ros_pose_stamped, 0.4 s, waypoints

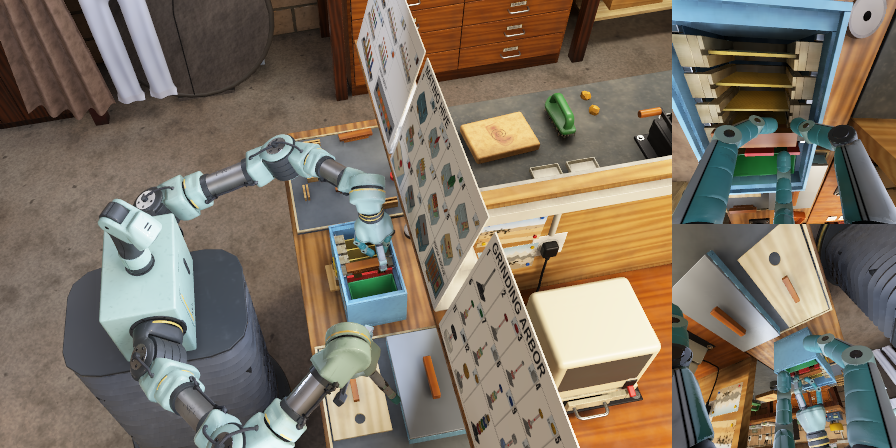R 484 -322 229, 13 34 -93, -50 84 23, 101, tips 0 -109 130, 29 16 146, -29 17 147. L 583 -4 133, 8 -6 -100, 83 56 3, 34, tips 0 17 146, 15 -8 146, -34 -20 147. Base. Camera 414 -936 1527, 5 60 -80, 98 -16 -7
right_pose: {position: {x: 0.4842, y: -0.3217, z: 0.2292}, orientation: {x: -0.243, y: 0.952, z: 0.151, w: 0.109}}
right_gripper: {position: 0.1012}
right_thumb: {thumb_x: 0.0000, thumb_y: -0.1094, thumb_z: 0.1301}
right_index: {index_x: 0.0290, index_y: 0.0164, index_z: 0.1463}
right_middle: {middle_x: -0.0287, middle_y: 0.0166, middle_z: 0.1468}
left_pose: {position: {x: 0.5832, y: -0.0043, z: 0.1331}, orientation: {x: 0.470, y: 0.881, z: -0.010, w: 0.048}}
left_gripper: {position: 0.0339}
left_thumb: {thumb_x: 0.0000, thumb_y: 0.0174, thumb_z: 0.1465}
left_index: {index_x: 0.0153, index_y: -0.0085, index_z: 0.1463}
left_middle: {middle_x: -0.0344, middle_y: -0.0202, middle_z: 0.1467}
base: {forward: 0.0000, left: 0.0000, turn_left: 0.000}

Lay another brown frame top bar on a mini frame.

right_pose: {position: {x: 0.4842, y: -0.3215, z: 0.2292}, orientation: {x: -0.243, y: 0.952, z: 0.151, w: 0.109}}
right_gripper: {position: 0.1017}
right_thumb: {thumb_x: 0.0000, thumb_y: -0.1099, thumb_z: 0.1305}
right_index: {index_x: 0.0291, index_y: 0.0166, index_z: 0.1463}
right_middle: {middle_x: -0.0282, middle_y: 0.0164, middle_z: 0.1466}
left_pose: {position: {x: 0.5817, y: 0.0033, z: 0.1601}, orientation: {x: 0.470, y: 0.881, z: -0.010, w: 0.048}}
left_gripper: {position: 0.0338}
left_thumb: {thumb_x: 0.0000, thumb_y: 0.0178, thumb_z: 0.1459}
left_index: {index_x: 0.0158, index_y: -0.0087, index_z: 0.1464}
left_middle: {middle_x: -0.0345, middle_y: -0.0205, middle_z: 0.1463}
